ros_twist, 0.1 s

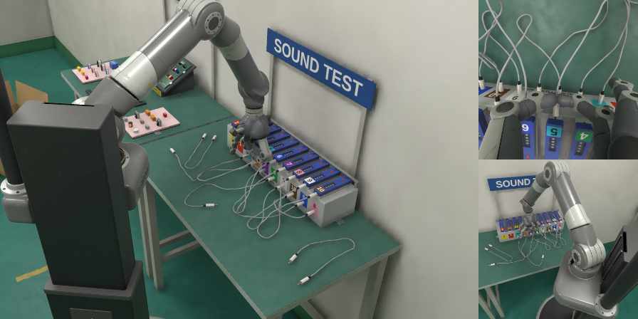R 498 -381 906, -6 -6 -100, 76 65 -9, 0, tips 0 -14 158, 30 100 174, 0 8 160, -30 101 174. Base. Camera -973 -443 1912, 82 7 -57, 9 -100 1

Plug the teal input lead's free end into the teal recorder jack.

twist: {linear: {x: 0.007, y: -0.003, z: 0.024}, angular: {x: -0.05, y: -0.10, z: 0.11}}
gripper: {position: 0.000}
thumb: {thumb_x: 0.000, thumb_y: 0.000, thumb_z: 0.000}
index: {index_x: 0.000, index_y: 0.000, index_z: 0.000}
middle: {middle_x: 0.000, middle_y: 0.000, middle_z: 0.000}
ring: {ring_x: 0.000, ring_y: 0.000, ring_z: 0.000}
cmd_vel: {linear: {x: 0.000, y: 0.000}, angular: {z: 0.00}}
